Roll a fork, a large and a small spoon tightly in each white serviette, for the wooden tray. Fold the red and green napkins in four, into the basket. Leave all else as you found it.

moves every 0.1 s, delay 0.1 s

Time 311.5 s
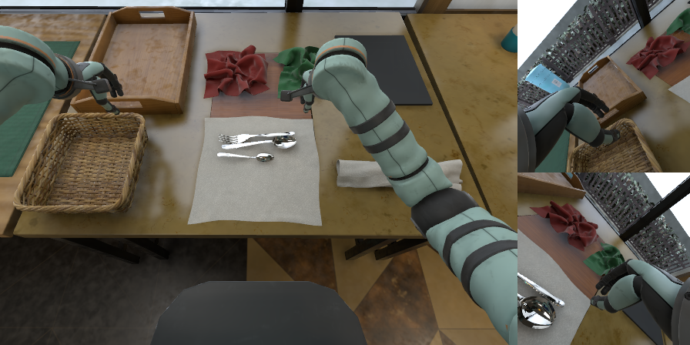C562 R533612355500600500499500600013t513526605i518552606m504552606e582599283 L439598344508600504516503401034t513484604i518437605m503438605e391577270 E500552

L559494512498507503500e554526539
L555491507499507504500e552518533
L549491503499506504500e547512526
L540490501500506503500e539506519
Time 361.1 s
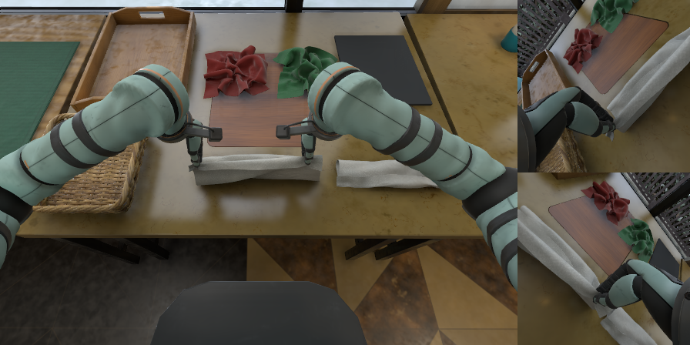C563 R530612319500594466499534594000t510531605i515542605m503542606e596587287 L474612317500594465501465406000t512470605i515460605m504460605e409586282 E500552

L500498499
hold
hold
hold
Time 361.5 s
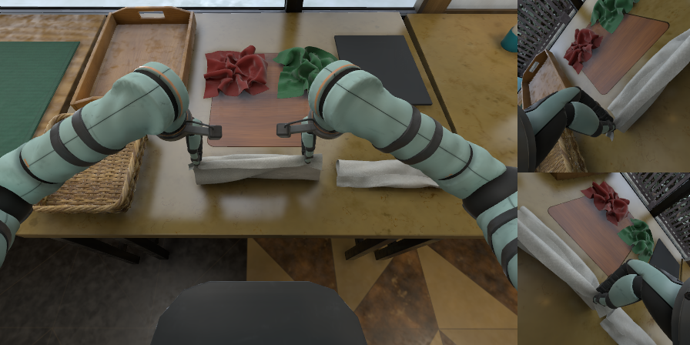C562 R530612319500594466499534594000t510531605i515542605m503542606e596588287 L474612317501594466501466406000t512470605i515460605m504460605e409586282 E500552

hold
hold
hold
hold
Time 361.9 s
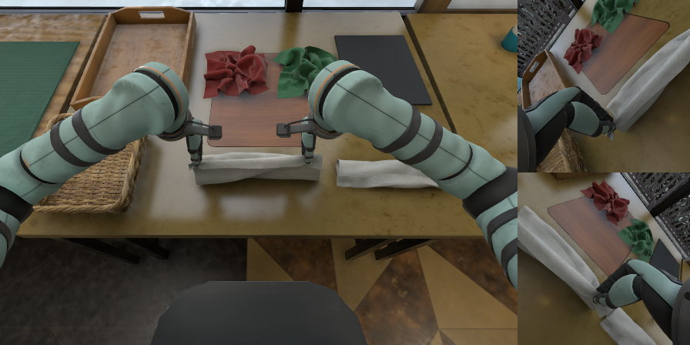C562 R530612319500594466499534594000t510531605i515542605m503542606e596588287 L474612317501594466501466406000t512470605i515460605m504460605e409586282 E500552

hold
hold
hold
hold
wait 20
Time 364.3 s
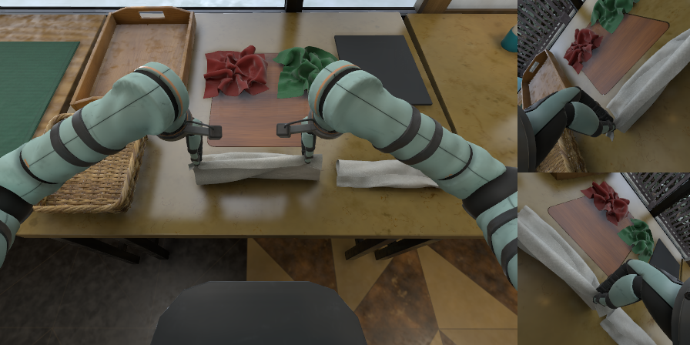C562 R530612319500594466499534594000t510531605i515542605m503542605e596588287 L474612317501594466501466406000t512470605i515460605m504460605e409586282 E500552

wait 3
R501498505498500500500 L500498506498500500500
R501497511496500500500 L500497512496500500500
R500497513495500500500 L501497514495500500500
R500497513495500500500 L500497514496500500500
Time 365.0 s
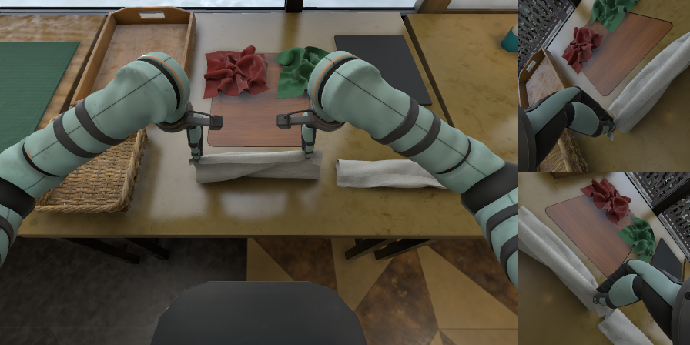C562 R530611323500592461499539592000t510531605i515542605m503542605e595586289 L474611322500592461501461408000t512470605i515460605m504460605e411584284 E500552

R500497513496500500500 L500497514496500500500
R500497513496500500500 L500498514496500500500
R500501512496500500500e489502503 L500501513496500500500
R500505512496500500500 L500505513496500500500
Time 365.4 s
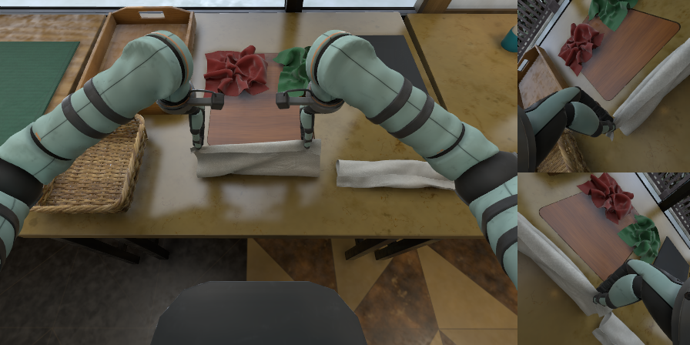C562 R530612329501589455499545589000t510531605i515542605m503541605e591585291 L474611328501589455501455411000t512470605i515460605m504460605e414583287 E500552

R500507512496500500500 L500507513496500500500
R500507512496500500500 L500507512496500500500
R500507512496500500500 L500507512496500500500e514505504
R500507511497500500500 L500507512496500500500
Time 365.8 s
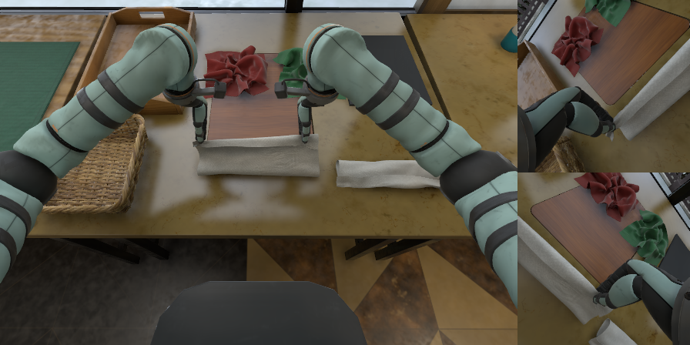C562 R530615335501586448499552586000t510531605i515542605m503541605e587585293 L474615334501586448501448414000t512470605i515460605m504460605e419584289 E500552

R501508509497500500500 L500508510497500500500
R501508507497500500500 L500508508498500500500
R500509507498500500500 L500509507498500500500
R500509507498500500500 L500509507498500500500
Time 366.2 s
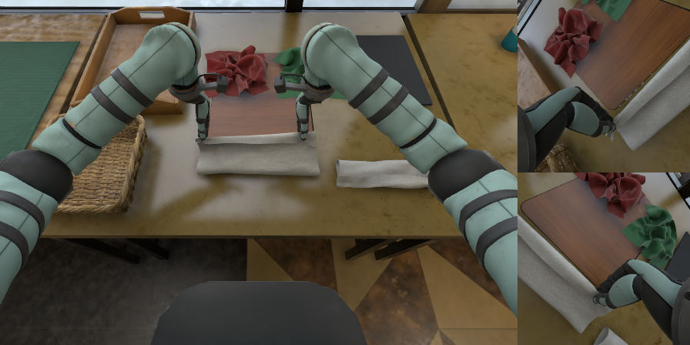C562 R530620339501583444499556583000t510531605i515542605m503541605e583586293 L474620338501583444501444417000t512470605i515460605m504460605e423585290 E500552

R500509506497500500500 L500509507497500500500
R500509506498500500500 L500509506497500500500
R500509504499500500500 L500509504
R500508502499500500500 L501508502499500500500
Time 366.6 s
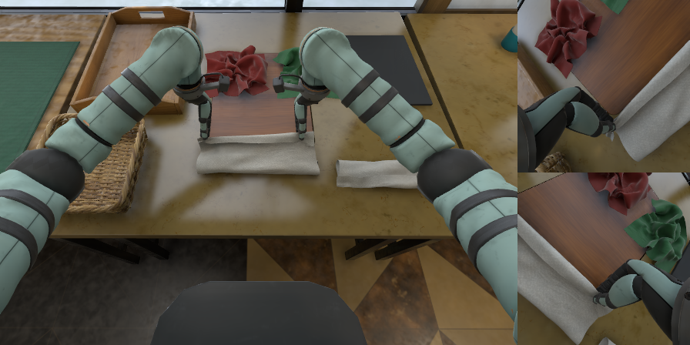C563 R530624341501581441499559581000t510531605i515542605m503541605e579587293 L474624341501580441500441420000t512470605i515460605m504460605e427586291 E500552

R501507501499500500500 L500507501
R500507501499500500500e491504499 L500507501499500500500
R500507501499500500500 L500508501
R500507501499500500500 L500507501499500501500
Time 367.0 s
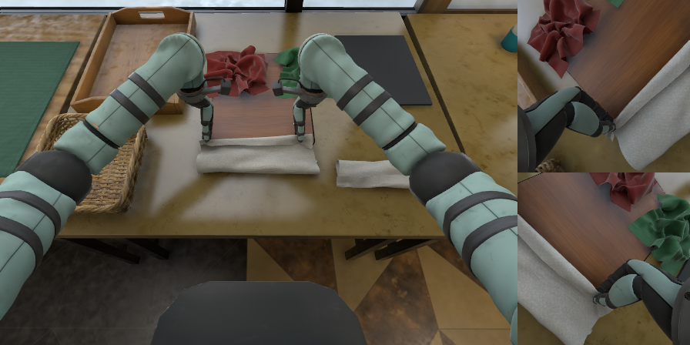C562 R530628343501579439499561579000t510531605i515542605m503541605e577588293 L474628342501579439500439421000t512470605i515460605m504460605e429587291 E500552

L500503500
R500500499 L500500499500500500500
hold
hold
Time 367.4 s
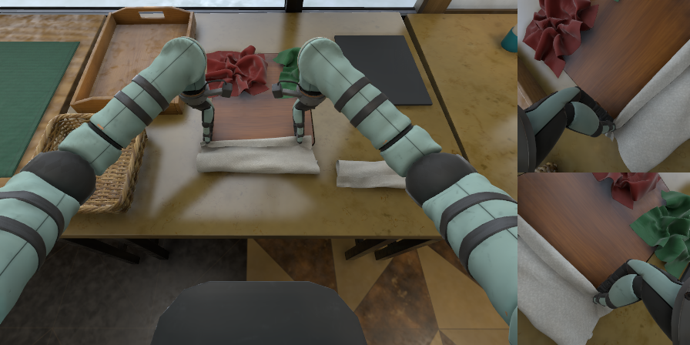C562 R530630343501579439499561579000t510531605i515542605m503541605e576589293 L474630342500579438501438421000t512470605i515460605m504460605e430587291 E500552

hold
hold
R500499501 L500499501
R500500503 L500500503
R501500503 L500500503
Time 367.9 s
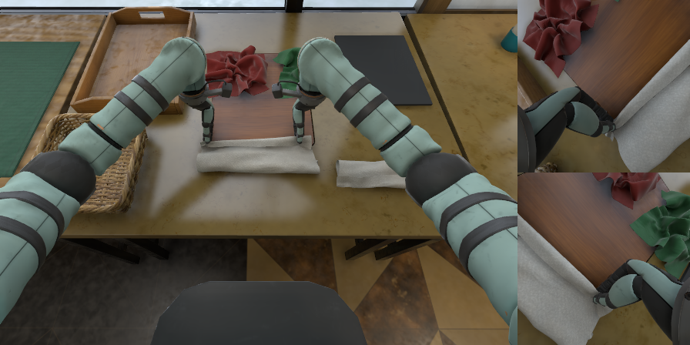C562 R530630344501579439499561579000t510531605i515542605m503541605e576588293 L474630343501579438501438421000t512470605i515460605m504460605e431587291 E500552

R501500503 L500500503
R500500500 L500500500
R500500497 L500500497
R500500496 L500500496
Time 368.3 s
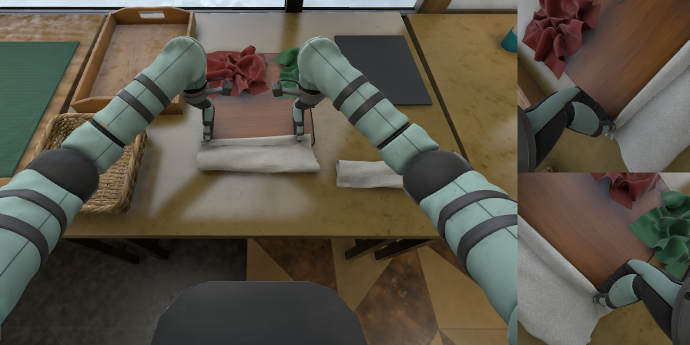C563 R530631344501579439499561579000t510531605i515542605m503541605e575588293 L474631344501579438501438421000t512470605i515460605m504460605e431587291 E500552

R501500496 L500500496
hold
hold
hold
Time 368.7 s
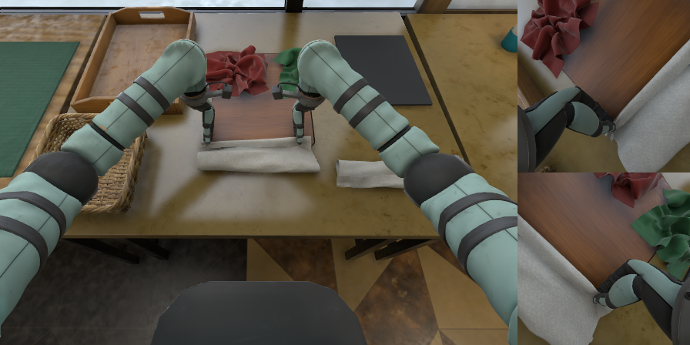C562 R530632344501579439499561579000t510531605i515542605m503541605e576589293 L474632343500579438501438421000t512470605i515460605m504460605e431587291 E500552

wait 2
L500498498
hold
L500498498
hold
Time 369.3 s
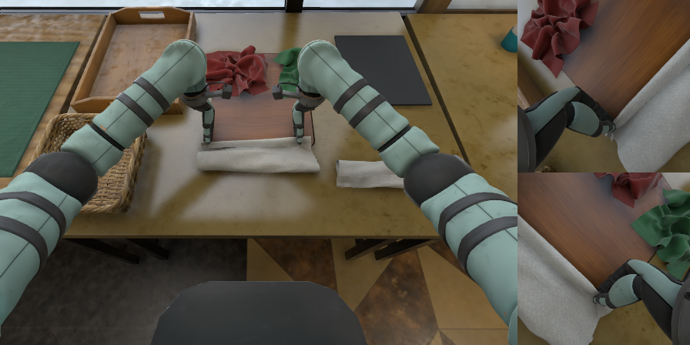C562 R530632344501579439499561579000t510531605i515542605m503541605e576589293 L474631343500579438501438421000t512470605i515460605m504460605e431587291 E500552

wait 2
Li501509496
Rt503513495i502491496m501498498 Lt502487496i501506498m500501499
Rt503503498i502501499m500505499 Lt501496498i501496500m499493500
Rt502496499i502511501m500510500 Lt500503499i501488501m499488500
Rt501494500i500512501m500511501 Lt499507500i501487501m500488500
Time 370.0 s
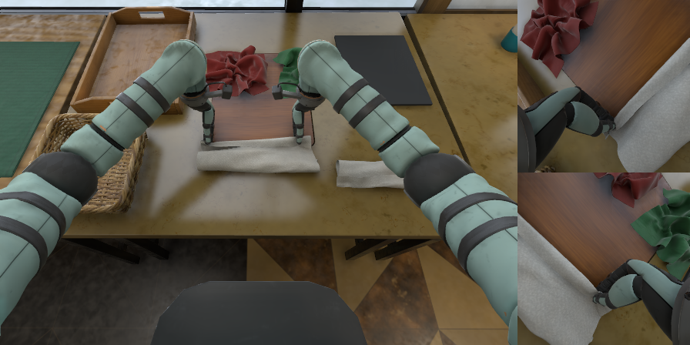C562 R530632344501579439499561579000t512532604i518543605m503544605e576589293 L474631343500579438501438421000t513467604i517459605m504457605e430587291 E500552

Rt501493501i500510500m500508501
Rt500496500i500504499m500507501 Lm500493501
R500500499499500500500m500507501 Lm500494502
Li500499500m500494502
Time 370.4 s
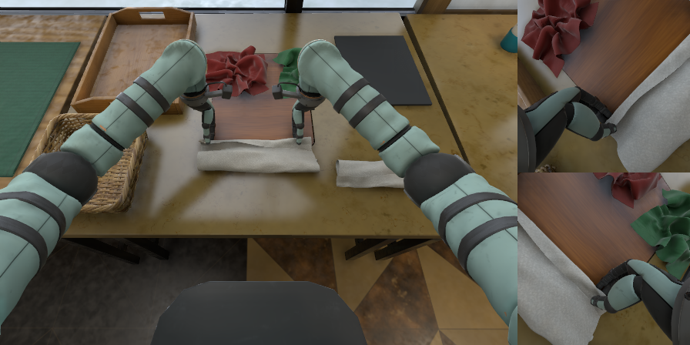C562 R530631344501579439499561579013t513526604i518553605m503549604e575589294 L474631343500579439501439421012t513474604i518448605m504450604e431588291 E500552

Rm500507502 Li500499500m500493503
R500500500i500500501m500508503
R500499503501500500500m500509503 L500499503501500500500m500492503
R500498506502500500500 L500498507502500500500
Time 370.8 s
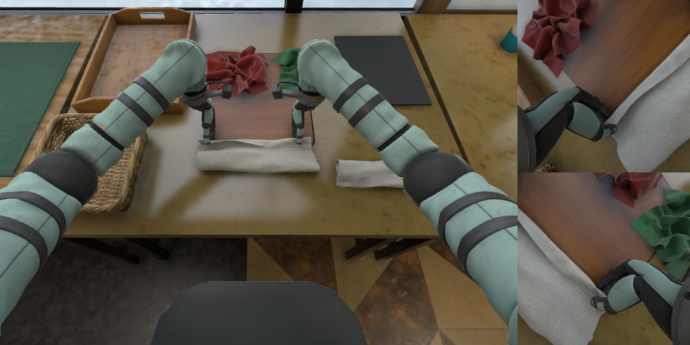C562 R530631345501579439499561579014t513526604i518553605m504551604e575588294 L474631344500579439501439421013t513474604i518447605m504449605e431587292 E500552

R500498508503500500500m500508502 L500498508502500500500m500493502
R500497509503500500500m500507502 L500497508503500500500
R500497508503500500500 L500496508503500500500
R500496507504500500500 L500496508503500500500m499496501
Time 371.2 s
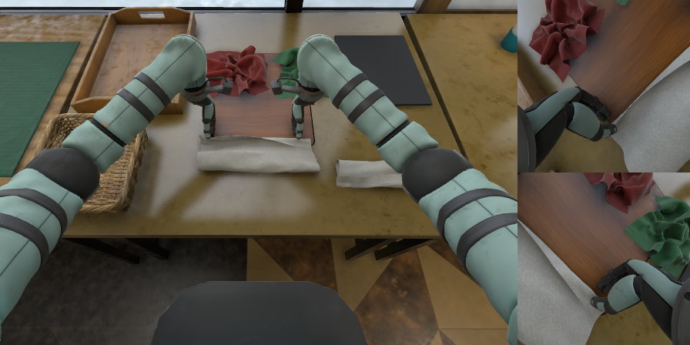C562 R530630348501582443499557582016t513526604i518553606m504556606e574587295 L474630348500582442501442418016t513474604i518447605m504444606e432586292 E500552

R500492505506500500500 L500492506506500499500
R500487503508500501500m500499500 L500487503508500499500m500501500
R500485502509500501500m500495499 L500485501509500500500m500504499e495503497
R500485501509500500500 L501485501510500500500m500505499
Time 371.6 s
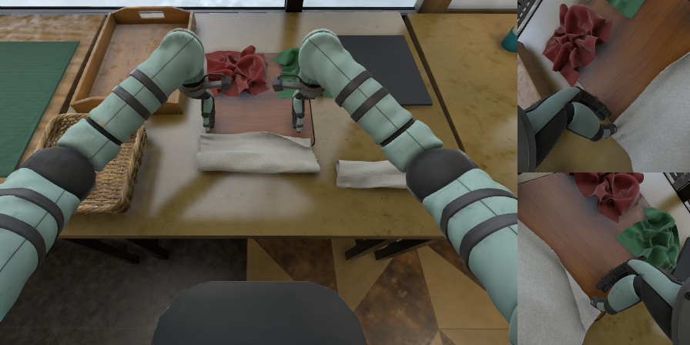C563 R530626351500588452499548588017t513526604i518553606m504557606e577587294 L474626350501587451501451413016t513474604i518447605m503444607e430586291 E500552

R501485497509500500500m500496499 L499485497510500500500
R501485493510500500500 L498485493510500500500m500502499
R500485491511500500500 L498485491510500500500
R500485491510500500500 L498485490510500500500
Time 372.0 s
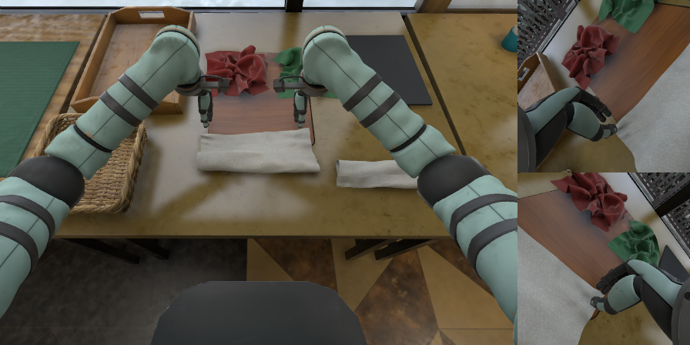C563 R530621349500594466499534594015t513526604i518553606m504553605e582589291 L473621349501594466501466406014t513474604i518447605m503448605e424588288 E500552

R500485491510500500500 L498485491510500500500
R501486491510500500500 L498486492510500500500
R501491494506500500500 L498490494506500500500
R500496497
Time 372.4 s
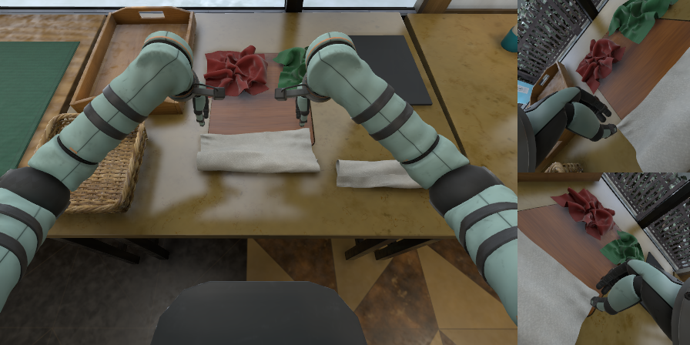C562 R530616347500598479499521598015t513526604i518553606m504553605e586591289 L473615346500598479501479402014t513474604i518447605m503448605e419590285 E500552

L500499499500500500500
hold
R502498499t500497501i500503500m500503500 L501498499t500502500i500498500m500497500
R514497493502500498500t500492501i500508500m500509500 L504498496501500501500t500508500i500492500m500492500
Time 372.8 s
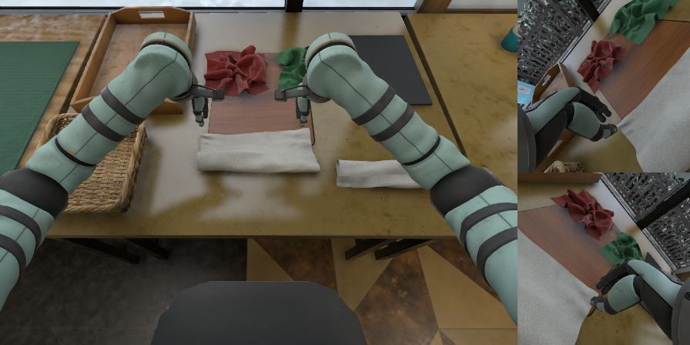C563 R531616347500598479499521598016t513525604i518553606m504553605e587591289 L473616346501598479501479402015t513474604i518447605m503447605e419590285 E500552

R529496487503500497500t500487500i500514500m500514500 L507498493502500502500t500513500i500487500m500487500
R536496485503499496500t500483500i500517500m500516500 L509498491502500502500t500517500i500483500m500484500
R537496484503499496500t500482500i500518500m500517500 L510498491502501502500t500518500i500482500m500482500
R536496484503500496500t500484500i500515500m500515500 L509499492502501502500t500519500i500482500m500482500
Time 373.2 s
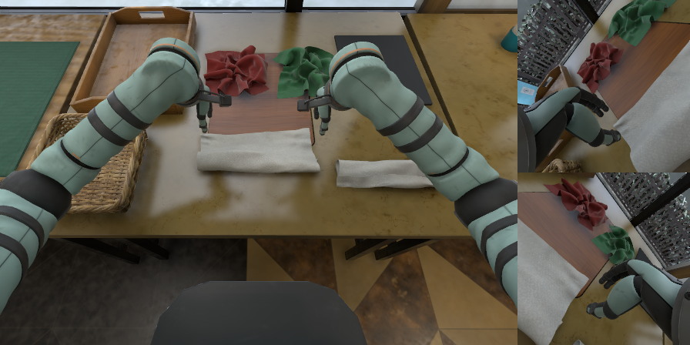C562 R545615341505599484499516599051t513508605i518572606m504571606e599592282 L476615343498598482501482402049t512491605i518429606m503430605e420591285 E500552

R536496485503500496500 L509499492503500503500i500487500m500487500
R536496485503499496500i500504499 L508498492503500503500
R535496485503499496500e525498477 L509498492502501502500
R533500485503500496500e521499477 L514500489502501503500
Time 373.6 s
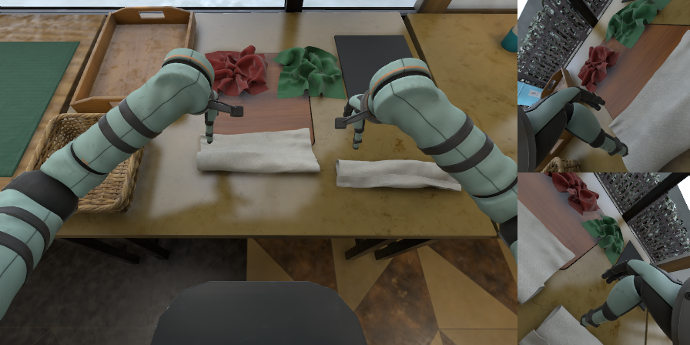C562 R561613335511599490498510599070t512498605i518580605m504581606e612591272 L480616341494599486501486401076t512505605i518416606m503417605e423592285 E500552

R530503486502500496500e519499477 L519502487503500504500
R529505487502500496500e518497477 L521502486504500505500
R529505488502500496500 L521502486504500505500
R528505487503500496500 L521503486504500505500
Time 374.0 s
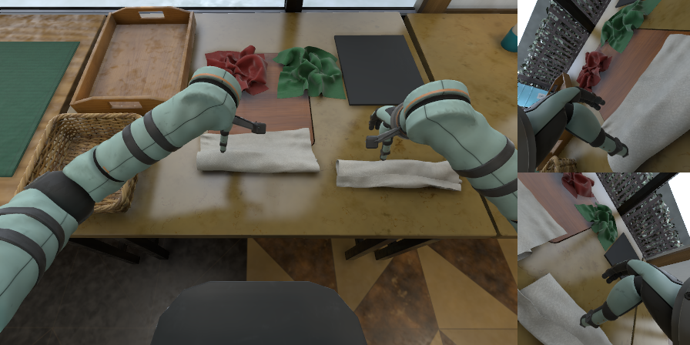C562 R574616330517598493499507600070t512498605i518581605m504581606e621589261 L488617335486599491502491400076t512505605i518416606m503417605e430594286 E500552

R528505487503500496500 L521503486503501505500
R528505487503500496500 L521503486503501505500
R528505487502500496500 L521503486504500505500
R528505487502500496500 L521502486504500505500
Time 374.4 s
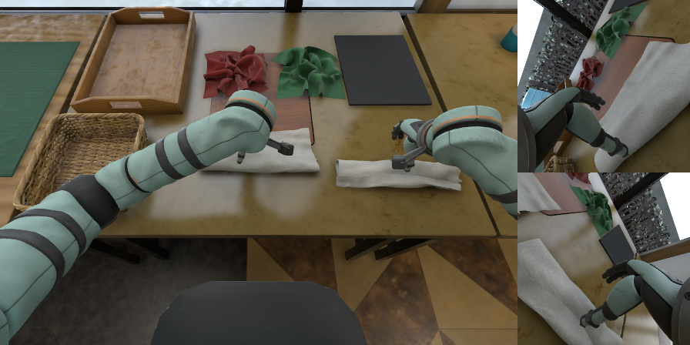C562 R587619325522598498499503600070t512498605i518581605m504581606e628586249 L498619330478598496502497400076t512505605i518416606m503417605e440597285 E500552

R527505488503500496500 L520502487503500504500
R516503492502500497500 L512501491502500502500
R505500496 L503499496501501501500
R499498499 L499499499
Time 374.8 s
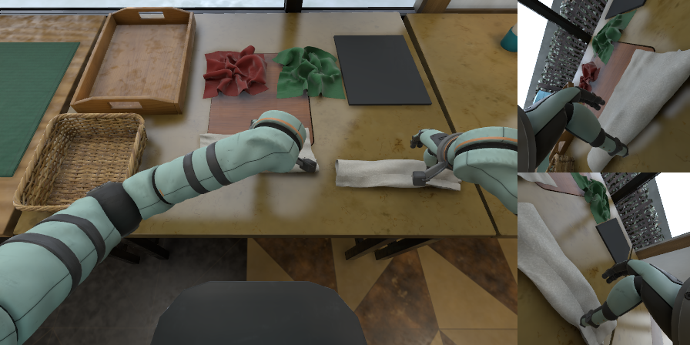C562 R595621322526597500499500600070t512498605i518581605m504581606e631583242 L503620327474597500501500400076t512505605i518416606m503417605e446599284 E500552

hold
hold
hold
Le497493506
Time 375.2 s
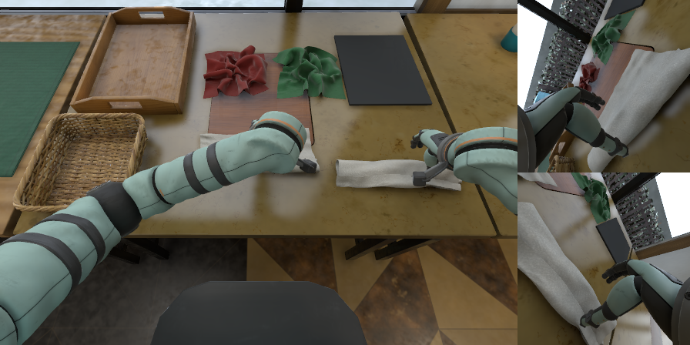C562 R595620322526597500499500600070t512498605i518581605m504581606e632583242 L503620327474597500501500400076t512505605i518416606m503417605e446599284 E500552

Le491481517
Le488470525
Le489465526
Le492464524
